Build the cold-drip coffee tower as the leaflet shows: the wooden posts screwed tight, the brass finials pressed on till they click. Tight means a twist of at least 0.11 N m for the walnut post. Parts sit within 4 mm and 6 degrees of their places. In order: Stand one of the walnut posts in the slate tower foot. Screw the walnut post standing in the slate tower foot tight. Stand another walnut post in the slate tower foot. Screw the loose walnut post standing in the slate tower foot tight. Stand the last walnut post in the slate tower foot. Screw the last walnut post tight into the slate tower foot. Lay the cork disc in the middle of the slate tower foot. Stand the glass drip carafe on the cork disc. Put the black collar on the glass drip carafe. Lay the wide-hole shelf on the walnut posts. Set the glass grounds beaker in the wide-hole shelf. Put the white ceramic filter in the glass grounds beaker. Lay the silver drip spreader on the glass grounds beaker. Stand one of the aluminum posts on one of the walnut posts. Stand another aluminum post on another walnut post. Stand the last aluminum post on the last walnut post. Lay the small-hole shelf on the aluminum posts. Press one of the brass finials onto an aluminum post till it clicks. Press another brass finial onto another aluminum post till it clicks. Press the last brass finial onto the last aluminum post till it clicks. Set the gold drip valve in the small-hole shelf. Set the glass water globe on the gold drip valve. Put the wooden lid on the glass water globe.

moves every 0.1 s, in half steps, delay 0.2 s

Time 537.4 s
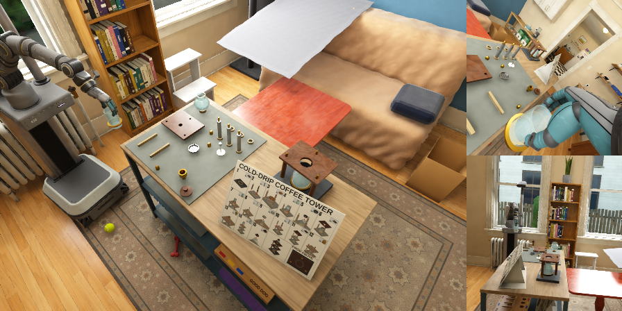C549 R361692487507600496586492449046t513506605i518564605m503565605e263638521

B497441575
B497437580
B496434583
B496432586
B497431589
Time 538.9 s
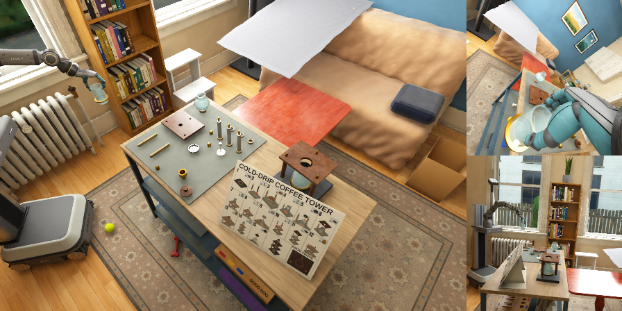C549 R328692531507600502595492529046t513506605i518564605m503565605e235637483

B497469539
Rt499511499m501497500 B498477530
B498485520
B499492510
B500494505
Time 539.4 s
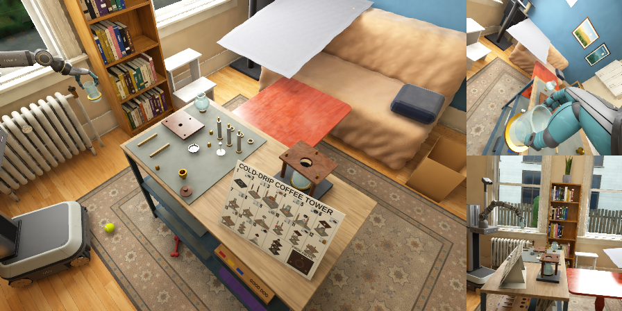C549 R320692535507600503590492542046t512506604i518564605m503565605e234637475

B501488507
B502477514
Rt502511500m500496499 B504465521
B505455527
B507446532
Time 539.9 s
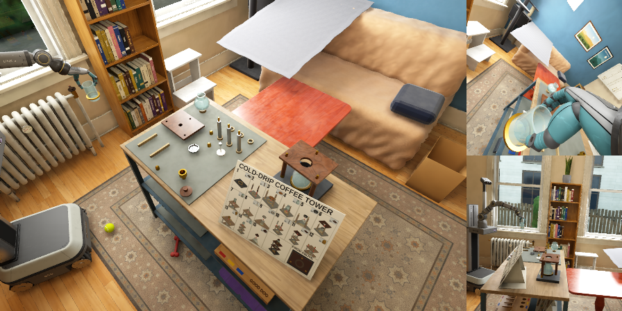C549 R319692534507600504589492545046t511506604i518564605m504565606e236637469

B508438537
B509432540
B509429543
B509428543
B509429543
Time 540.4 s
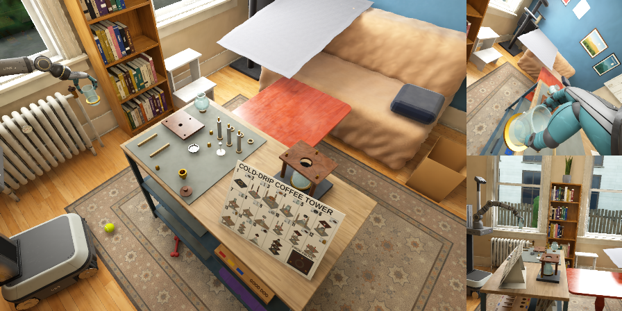C549 R323692524506600504583492556046t513506604i518564605m504565605e249637449

B509431541
B509436539
B508443535
B506451530
B504460524
